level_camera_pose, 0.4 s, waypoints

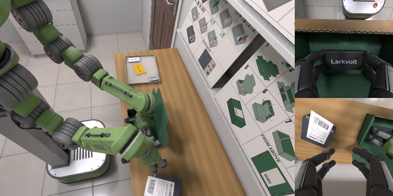R 62 669 211, 38 91 15, -37 0 93, 44, tips 18 -30 147, 18 30 147, -18 30 147, -18 -31 147. L 7 836 401, -1 100 0, -19 0 98, 90, tips 18 53 147, 18 -53 147, -18 -53 147, -18 54 147. Base. Camera 862, 3 81 59, 100 -4 0
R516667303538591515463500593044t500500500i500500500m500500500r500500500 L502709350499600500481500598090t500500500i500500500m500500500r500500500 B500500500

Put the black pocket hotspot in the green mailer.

R515667303538592515463500593043 L502711350500600500481500598080t500499500i500502500m500502500r500497500
